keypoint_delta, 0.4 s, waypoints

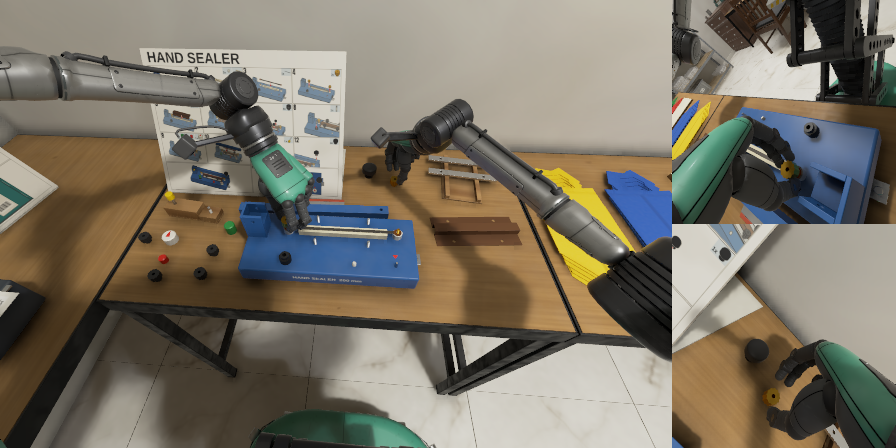R 137 455 506, 0 100 1, -19 -1 98, 33, tips 15 23 124, 24 71 125, 6 71 125, -10 40 66, -21 39 59. L -96 415 335, 0 100 1, -71 0 70, 19, tips 17 -28 125, 24 -62 125, 6 -63 125, -9 -40 58, -22 -41 52. Base. Head 4 43. Camera 495, -1 79 62, 100 1 0

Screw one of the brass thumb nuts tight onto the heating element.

R499499500502500495500500504t500500500m500500500r500500500l500500500 L500500499495500504503500497t500502500i500497500m500497500r500500501l500500501 B500500500
